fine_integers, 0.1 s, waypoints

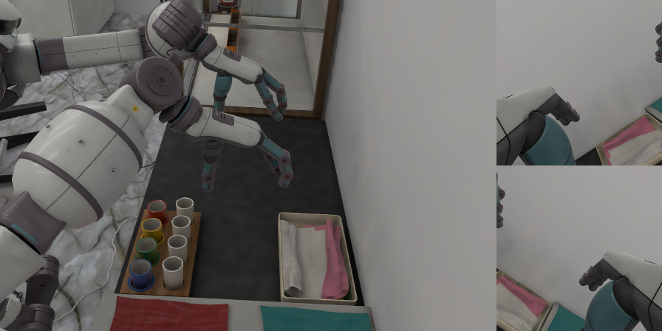R 660 -408 380, 21 -5 -98, 96 -20 21, 119, tips 21 -14 152, 30 128 154, 6 130 154. L 721 -174 380, 20 -6 -98, -94 27 -21, 119, tips 21 14 151, 30 -124 155, 6 -130 154. Base. Camera 483 -1104 927, 21 79 -58, 97 -22 5
66040,-40832,37975,23032,18677,1950,11900,2102,-1375,15170,2997,12791,15417,579,12983,15437,72059,-17422,37998,-18083,23976,-2577,11900,2107,1376,15149,2995,-12427,15523,584,-13022,15444,0,0,0

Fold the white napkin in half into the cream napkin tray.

65683,-40897,38575,23028,18801,1827,11900,2106,-1393,15217,3011,13014,15385,585,13005,15434,71769,-17390,38413,-18025,24145,-2469,11900,2113,1388,15146,3015,-12948,15306,590,-13077,15485,12,15,-1
